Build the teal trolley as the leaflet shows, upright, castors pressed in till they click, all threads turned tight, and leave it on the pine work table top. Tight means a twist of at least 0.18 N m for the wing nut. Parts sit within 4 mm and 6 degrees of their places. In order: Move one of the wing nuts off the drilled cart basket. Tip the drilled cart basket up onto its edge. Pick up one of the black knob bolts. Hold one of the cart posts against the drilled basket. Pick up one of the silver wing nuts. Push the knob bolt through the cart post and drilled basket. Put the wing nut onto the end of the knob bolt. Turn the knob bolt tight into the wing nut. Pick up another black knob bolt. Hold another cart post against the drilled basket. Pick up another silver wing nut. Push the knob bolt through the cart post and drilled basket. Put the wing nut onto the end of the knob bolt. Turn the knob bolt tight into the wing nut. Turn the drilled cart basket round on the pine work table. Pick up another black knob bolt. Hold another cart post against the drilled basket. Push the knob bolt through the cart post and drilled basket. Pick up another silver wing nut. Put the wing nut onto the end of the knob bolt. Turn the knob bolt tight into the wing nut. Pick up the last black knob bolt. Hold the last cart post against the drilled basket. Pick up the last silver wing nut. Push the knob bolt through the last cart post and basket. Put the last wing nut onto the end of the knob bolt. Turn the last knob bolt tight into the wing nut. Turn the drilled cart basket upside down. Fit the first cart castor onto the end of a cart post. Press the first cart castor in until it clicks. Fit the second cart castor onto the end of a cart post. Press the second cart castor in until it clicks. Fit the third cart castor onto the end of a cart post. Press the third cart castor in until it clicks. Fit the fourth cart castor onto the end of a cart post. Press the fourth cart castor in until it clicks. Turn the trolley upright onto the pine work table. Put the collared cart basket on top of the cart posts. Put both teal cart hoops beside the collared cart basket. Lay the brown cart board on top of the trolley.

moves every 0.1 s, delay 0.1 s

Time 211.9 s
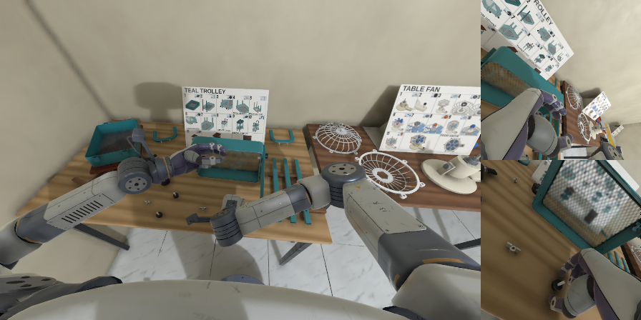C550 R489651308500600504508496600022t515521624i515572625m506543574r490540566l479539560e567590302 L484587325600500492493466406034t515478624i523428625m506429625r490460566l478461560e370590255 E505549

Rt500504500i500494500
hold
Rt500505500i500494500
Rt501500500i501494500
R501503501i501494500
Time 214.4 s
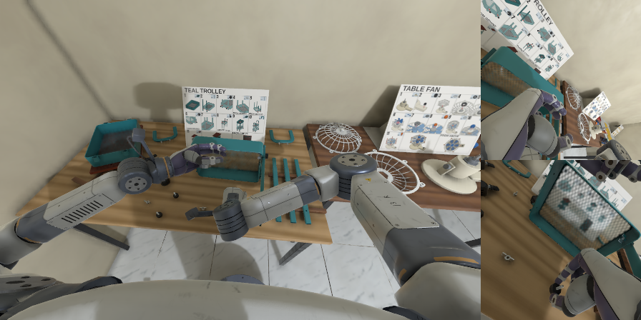C550 R491639309498600506501494600010t515524624i517554626m506544563r490541557l479541552e571582305 L485587325600500492493466406034t515478624i523428625m506429625r490460566l478461560e370590255 E505549

R509473510504484504500e534474498
R509474510505483504500e536475495
R509476510506483504500e536477492
R509478510507484504500e535479490
R509480509507485504500
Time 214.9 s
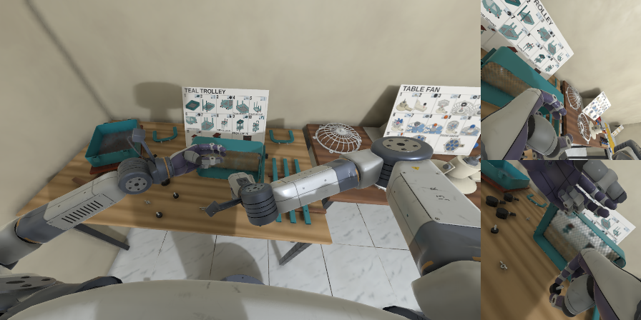C550 R495623315487598513468483593011t515524624i516554626m506545563r490542556l478542551e592566302 L484588325600500492493466406034t515478624i523428625m506429625r490460566l478461560e370591255 E505549

R509481509508485503500
R509483510510485503500
R509486510510485503500
R509487509511486502500
R508488509511487502500
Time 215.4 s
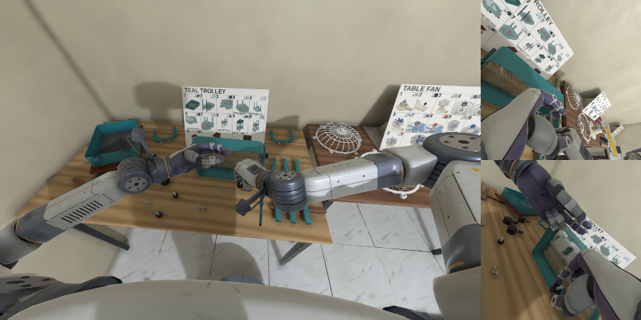C550 R499614320478595523447468579011t515524624i516554626m506545563r490542556l478542551e605560295 L484587325600500492493466406034t515478624i523428625m506429625r490460566l478461560e370590255 E505549

R508490509512487502500e522494483
R509491509512487502500
R508492508513488502500
R508494508513488501500
R508495507514488501500
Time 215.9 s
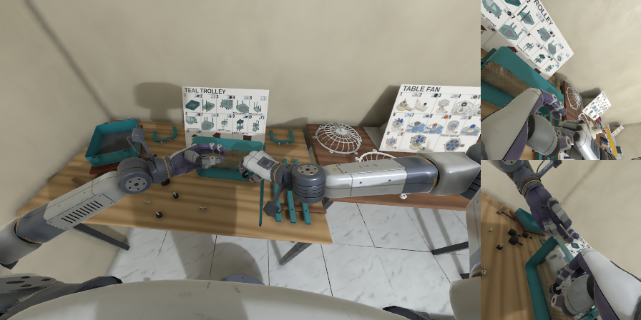C550 R503608325467587538432451555011t515524624i516554626m506545563r490542556l478542551e616559286 L484587325600500492493466406034t515478624i523428625m506429625r490460566l478461560e370590255 E505549

R507495507514489501500
R507496506514490501500
R507496506515490501500
R507496505515490500500
R506496505515491500500
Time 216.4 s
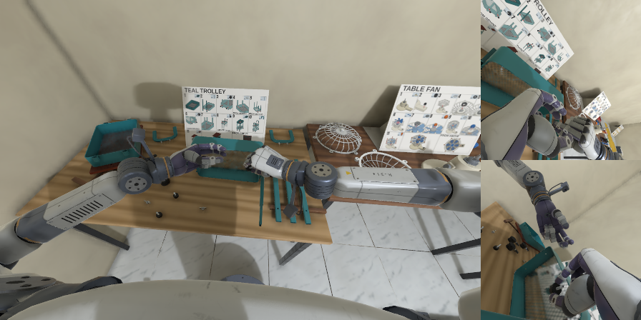C550 R507605330456573553424439521011t515524624i516554626m506545563r490542556l478542551e624567275 L484587325600500492493466406034t515478624i523428625m506429625r490460566l478461560e370590255 E505549

R505497504515491500500
R505497503516491500500
R506496503516492500500
R505497502517492499500
R505497502517493499500
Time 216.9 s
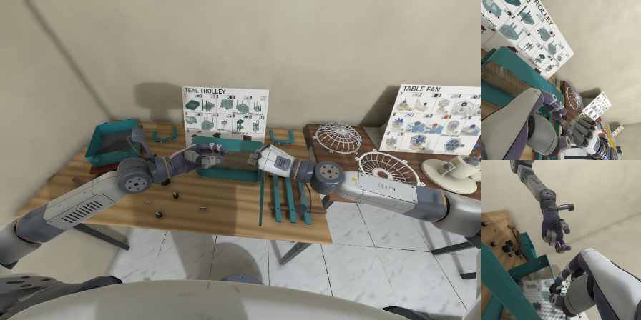C550 R510602332447556564422438490011t515524624i516554626m506545563r490542556l478542551e626583265 L484587325600500492493466406034t515478624i523428625m506429625r490460566l478461560e370590255 E505549

R504496501516493499500
R504495501516493498500e491530484
R503495500516494498500e491525487
R502498500510497499500
hold
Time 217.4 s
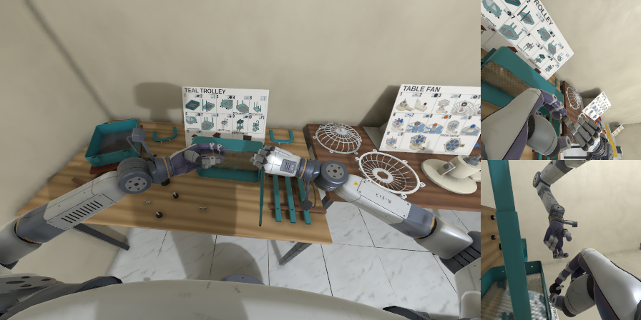C550 R512600333441537571423448463011t515524624i516554626m506545563r490542556l478542551e622597257 L484587325600500492493466406034t515478624i523428625m506429625r490460566l478461560e370590255 E505549

hold
R501497500507497500500
R502495499514495498500
R503495498517494497500
R502494498517494497500
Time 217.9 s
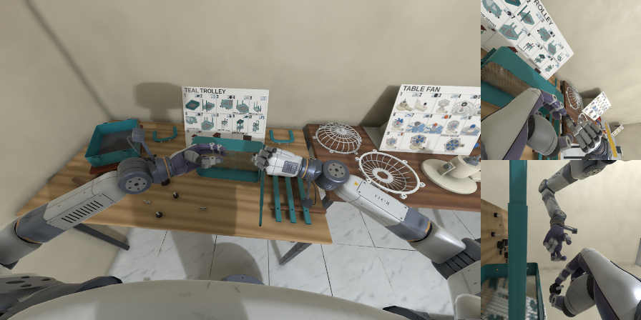C550 R512598332438528573424456452011t515524624i516554626m506545563r490542556l478542551e620601255 L485587325600500492493466406034t515478624i523428625m506429625r490460566l478461560e370590255 E505549

R501493497517494497500
R501494497516495497500
R502494497516495497500
R501493496517495497500
R501493496517495496500t502511498i501491497r500501500
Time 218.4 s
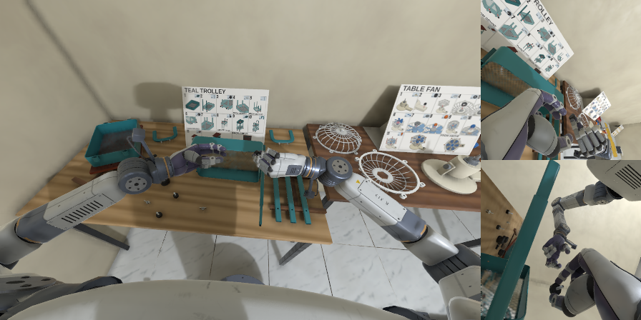C550 R513594331432511572428476435011t515524624i516554626m506545563r490542556l478542551e618604254 L485587325600500492493466406034t515478624i523428625m506429625r490460566l478461560e370590255 E505549

R501493496517495496500
R500493496517495495500
R500493496516495495500
R500492496516495495500
R500493496517496496500
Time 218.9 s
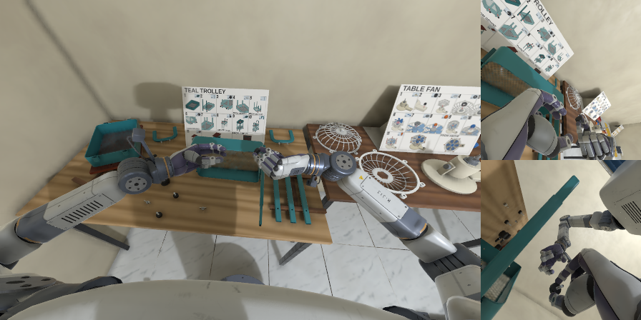C550 R513589328425494566434505425010t515524624i516555626m506545563r490543556l478542551e617604255 L485587325600500492493466406034t515478624i523428625m506429625r490460566l478461560e370590255 E505549

R500494496517496495500
R500495496516495495500
R500494496516495495500
R500495497516496494500
R500495497516496494500
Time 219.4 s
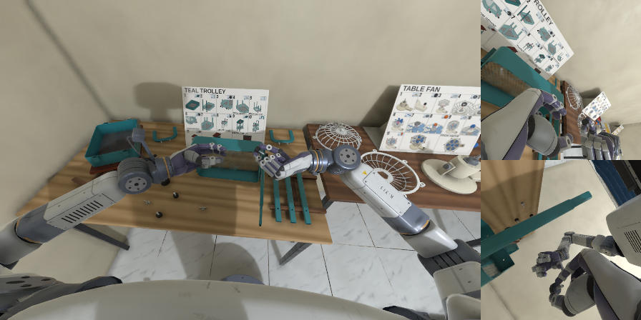C550 R513586325419481555442534426010t515524624i516555626m506545563r490543556l478542551e617603257 L485587325600500492493466406034t515478624i523428625m506429625r490460566l478461560e370590255 E505549

R500496497516495494500
R499497497516495494500
R499498498516496493500
R500498498516496493500
R500498498516495493500
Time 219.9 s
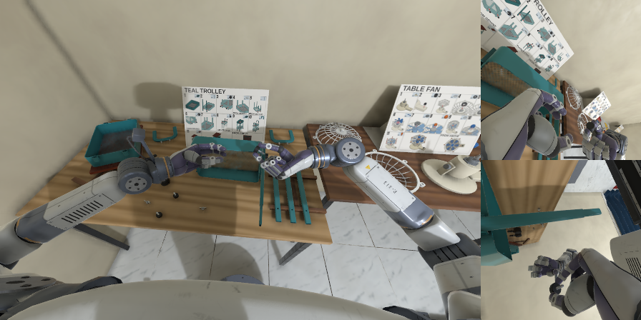C550 R512583323411477540455564438010t515525624i516555626m506545563r490543556l478542551e618600261 L485587325600500492493466406034t515478624i523428625m506429625r490460566l478461560e370590255 E505549

R500499499516495492500
R500500500515496492500
R500501500515496492500
R500502500515495492500t500510498
R500503500515495491500
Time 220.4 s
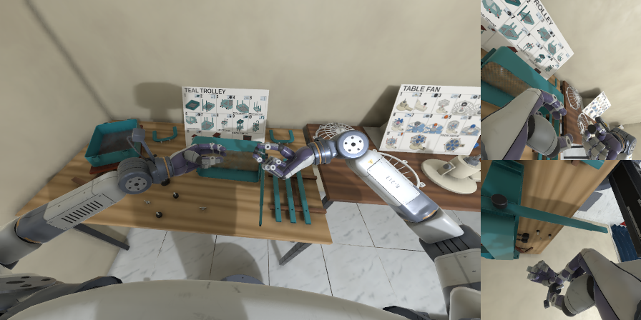C550 R512583322406479527469584455010t515525624i516555626m506545563r490543556l478542551e618597264 L485587325600500492493466406034t515478624i523428625m506429625r490460566l478461560e370590255 E505549

R500503501514496491500
R500503501514496490500
R500504501514495490500
R500504501513495490500
R499504502511496491500
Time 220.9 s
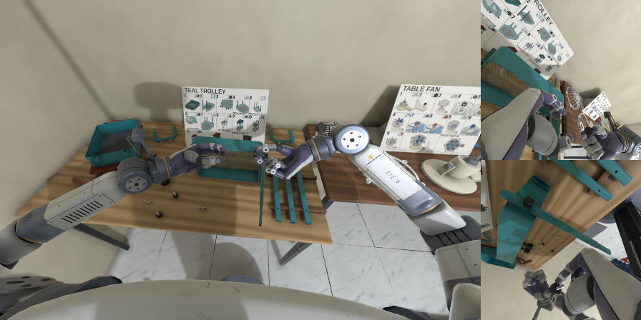C550 R512586322401491514488597478010t515525624i516555626m506545563r490543556l478542551e618594268 L485587325600500492493466406034t515478624i523428625m506429625r490460566l478461560e370590255 E505549

R499503501508497493500
R500502501505498496500
hold
R500500500501500499500
hold
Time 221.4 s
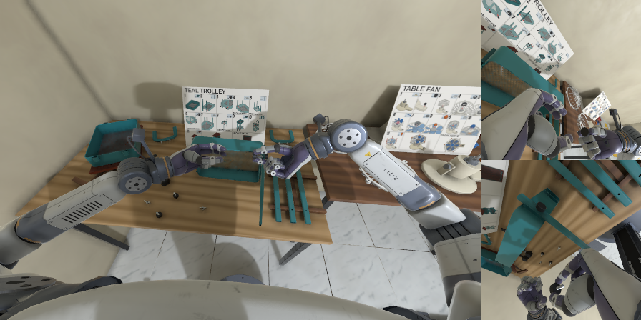C550 R512587323400500508499600491010t515525624i516555626m506545563r490543556l478542551e618592270 L485587325600500492493466406034t515478624i523428625m506429625r490460566l478461560e370590255 E505549

hold
L502500500502500500500
L504500500504500500500
R500500500500500501500 L508500499507500499500
L511500498510500499500
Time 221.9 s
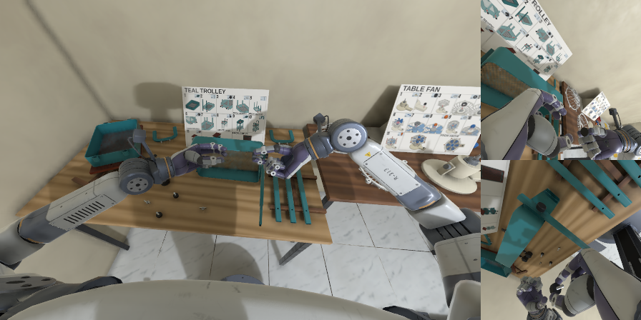C550 R512587322400500508499600492010t515525624i516555626m506545563r490543556l478542551e618592270 L486587325600500492492470405034t515478624i523428625m506429625r490460566l478461560e372593255 E505549

L514500498510500499500
L515500499509500499500
L515500499507500500500
L513500499504500500500
L510500499502500500500
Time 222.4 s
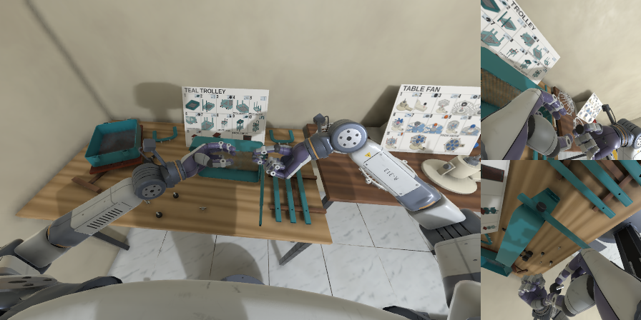C550 R512587322400499508499600492010t515525624i516555626m506545563r490543556l478542551e618592270 L493587324600500492492485401034t515478624i523428625m506429625r490460566l478461560e380605256 E505549

L506501499
L503500500
L501500500
hold
hold
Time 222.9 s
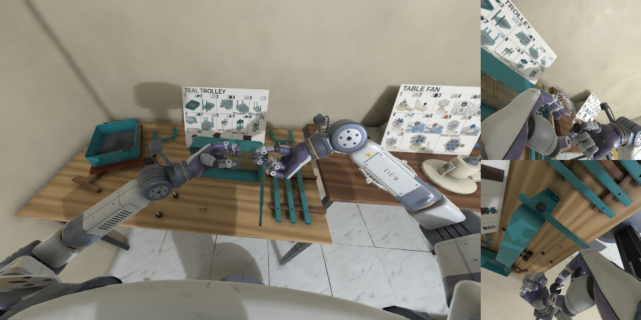C550 R512587322400499508499600492010t515525624i516555626m506545563r490543556l478542551e618592270 L496587324600500492492486401034t515478624i523428625m506429625r490460566l478461560e382607256 E505549

L503499499500499501500
L506497499500498503500
L511495498500497506500
L515494498501495507500
L516494498501495506500
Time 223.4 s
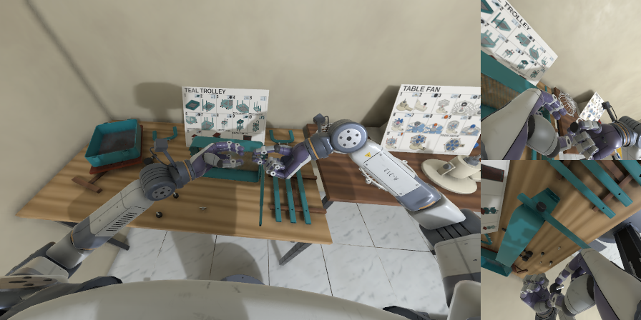C550 R512587322400499508499600492010t515525624i516555626m506545563r490543556l478542551e618592270 L499586323600506495496486401034t515478624i523428625m506429625r490460566l478461560e387612257 E505549

L516496499500496505500
L514498499
L512500500
L508501500
L505501500
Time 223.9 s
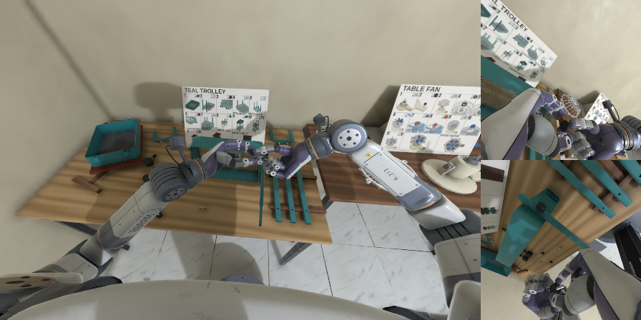C550 R512587322400499508499600492010t515525624i516555626m506545563r490543556l478542551e618592270 L507585323599512500502486401034t515478624i523428625m506429625r490460566l478461560e400621260 E505549

hold
hold
hold
Lt500496500i500504500m500505500
hold
Lt500496500i500505500m500505500
